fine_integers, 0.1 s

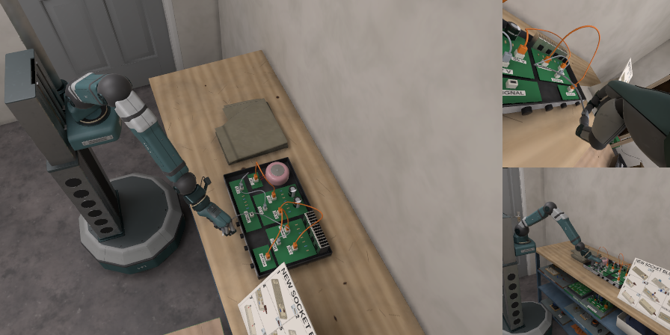R 419 -579 100, 6 -24 -97, 58 -78 23, 1, tips 18 35 106, 19 58 108, 7 44 64. Base. Camera 324 -1172 1410, 17 53 -83, 95 -31 0
41852,-57855,9956,27463,8961,-307,79,1775,3534,10631,1851,5779,10834,662,4446,6378,0,0,0

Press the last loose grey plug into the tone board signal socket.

42062,-57395,10797,28747,7086,1482,0,1990,5555,9376,2239,3850,9486,664,4448,6368,-3,0,-2
